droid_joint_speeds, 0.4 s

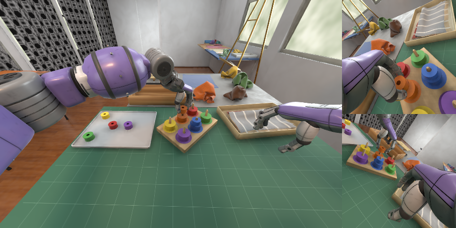R joints 113 99 -62 139 -96 53 -156, 433 -274 122, 16 7 -98, 92 36 18, 60, tips 15 9 125, 21 84 125, 4 84 125, -13 85 122. L joints 130 20 -85 82 81 -60 18, 623 -51 85, 0 0 -100, -69 72 0, 29, tips 14 -24 124, 24 -68 125, 7 -68 126, -10 -43 56. Torso joints 246. Base. Head 0 37. Camera 220 0 361, 80 0 -60, 0 -100 0

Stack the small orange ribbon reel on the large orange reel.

[0.00, 0.00, 0.00, 0.00, 0.00, 0.00, 0.00, 0.38, 0.000, 0.000, 0.000, 0.000, 0.000, 0.000, 0.000, 0.000, 0.000, 0.000, 0.000, 0.000, -0.04, 0.01, -0.01, 0.01, -0.04, 0.03, 0.01, 0.86, 0.000, 0.000, 0.000, 0.000, 0.000, 0.000, 0.000, 0.000, 0.000, 0.000, 0.000, 0.000, 0.000, 0.000, 0.000, 0.000, 0.00, 0.00]
